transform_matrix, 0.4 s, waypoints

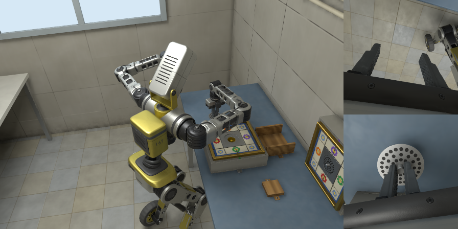R 441 40 64, 0 0 -100, 96 -28 0, 13. L 353 397 162, 0 0 -100, -52 -85 0, 70. Base. Camera -584 -933 1161, 46 65 -61, 78 -62 -8
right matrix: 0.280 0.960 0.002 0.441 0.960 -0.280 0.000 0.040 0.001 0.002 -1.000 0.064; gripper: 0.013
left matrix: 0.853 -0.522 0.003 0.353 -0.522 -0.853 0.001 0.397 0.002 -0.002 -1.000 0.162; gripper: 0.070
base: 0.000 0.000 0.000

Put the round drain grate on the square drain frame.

right matrix: 0.280 0.960 -0.001 0.410 0.960 -0.280 -0.001 -0.026 -0.001 -0.001 -1.000 0.125; gripper: 0.000
left matrix: 0.853 -0.521 0.003 0.353 -0.521 -0.853 0.001 0.397 0.002 -0.003 -1.000 0.162
